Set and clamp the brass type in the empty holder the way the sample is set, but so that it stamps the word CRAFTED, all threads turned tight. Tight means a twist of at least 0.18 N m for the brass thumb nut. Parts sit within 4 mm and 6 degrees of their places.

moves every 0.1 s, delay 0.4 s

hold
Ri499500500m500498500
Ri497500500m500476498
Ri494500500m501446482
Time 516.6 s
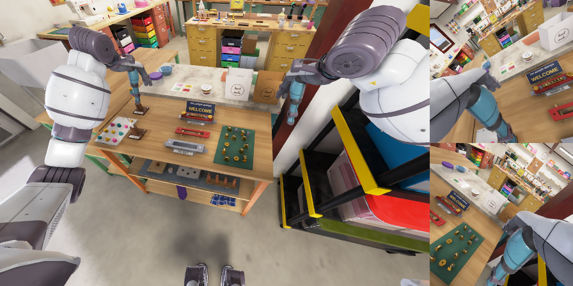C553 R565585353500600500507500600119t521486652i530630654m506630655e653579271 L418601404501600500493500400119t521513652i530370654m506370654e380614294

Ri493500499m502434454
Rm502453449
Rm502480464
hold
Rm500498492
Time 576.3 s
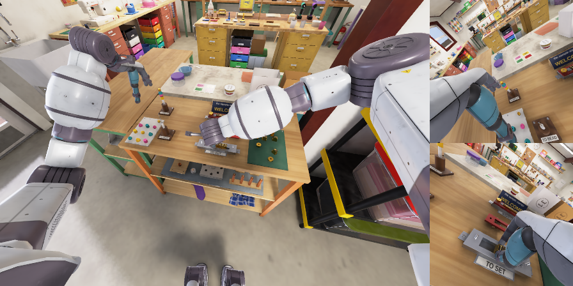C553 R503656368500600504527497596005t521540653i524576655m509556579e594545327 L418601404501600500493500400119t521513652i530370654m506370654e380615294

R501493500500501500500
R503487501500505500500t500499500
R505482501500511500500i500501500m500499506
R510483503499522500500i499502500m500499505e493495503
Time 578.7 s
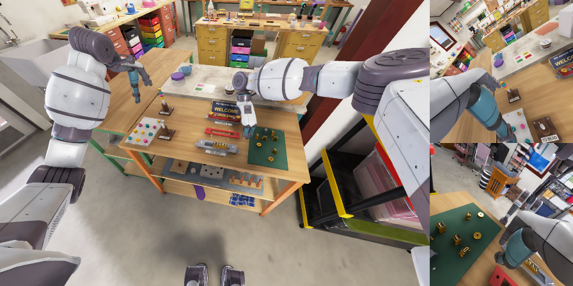C553 R546645375501600499484499401009t522537653i523579655m509554593e608551321 L418601404501600500493500400119t521513652i530370654m506370654e380615293

R526501505501551501500
R526501505501552500500e547490457
R526502504501551500500e542486458
R522503503502544501500
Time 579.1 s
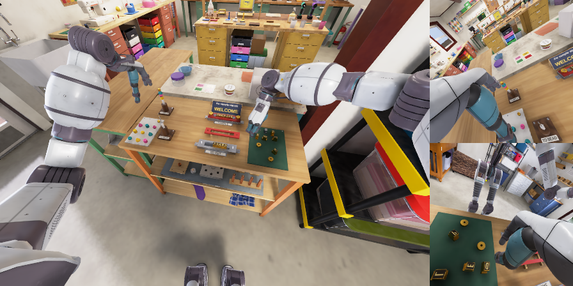C553 R556646377501600499427500432009t522537653i523579655m509554593e624553311 L418601404501600500493500400119t521513652i530370654m506370654e379615293

R518504503502536501500
R513505503501526500500
R509506502501518500500
R504505501501509500500
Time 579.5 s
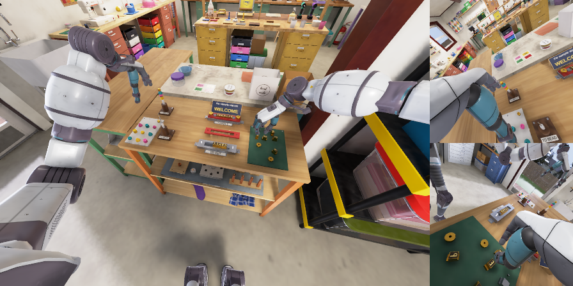C553 R567646379501600498400501500009t522537653i523579655m509554593e642550294 L418601404501600500493500400119t521513652i530370654m506370654e379615293

R501502500501503500500
hold
hold
R501505500
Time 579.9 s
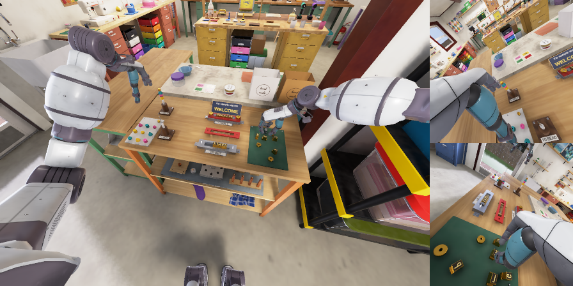C553 R573648380500600499408500540009t522537653i523579655m509554593e649546286 L418601404501600500493500400119t521513652i530370654m506370654e379615294

R501510500
R500513500
R500512500
R500510500
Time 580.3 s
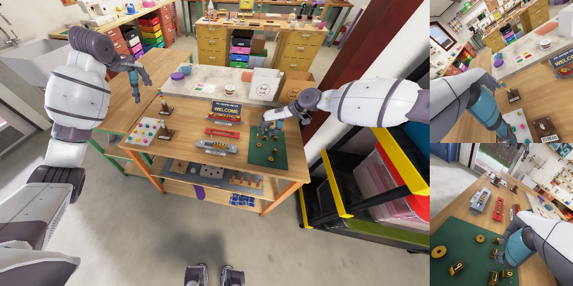C553 R573649380500600500410500543009t522537653i523579655m509554593e649545286 L418601404501600500493500400119t521513652i530370654m506370654e379615294

R500508500
hold
R500501500500501500500
hold
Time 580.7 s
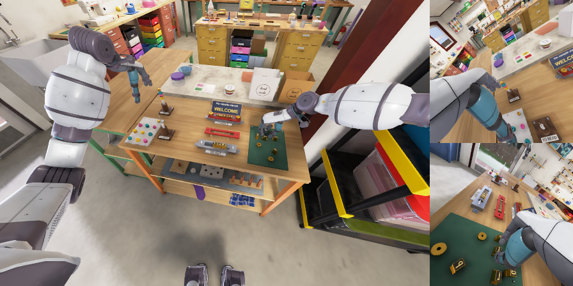C553 R573654380500600500410500543009t522537653i523579655m509554593e649549286 L418601404501600500493500400119t521513652i530370654m506370654e379614293

hold
Ri500498500
R500501500t500504500i501495500
R500502500i501495500
